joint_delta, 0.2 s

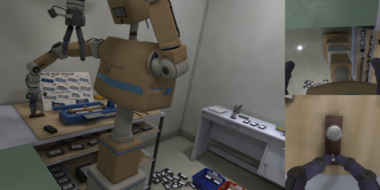R joints 70 71 -113 67 -48 9 1, 282 -605 42, 0 0 -100, 0 100 0, 3, tips 0 -9 147, 0 10 148. L joints 158 -8 -129 80 -51 74 -89, 341 59 524, 0 0 -100, 0 -100 0, 126, tips 0 75 146, 0 -74 147. Torso joints 653. Base. Camera 668 753 600, -69 -67 -25, -72 68 15

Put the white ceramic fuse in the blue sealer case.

R501501500501499500500497t500507496i500489494 B500500500
